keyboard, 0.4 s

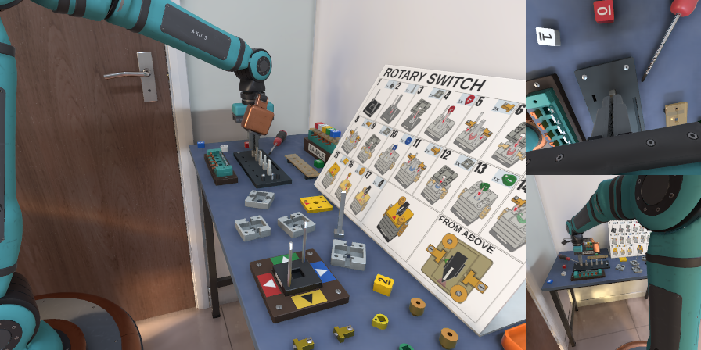R -28 291 884, 0 100 0, 95 0 31, 4. Camera 1119, 0 40 91, 100 0 0

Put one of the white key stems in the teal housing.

> a11 r33 s4 x4
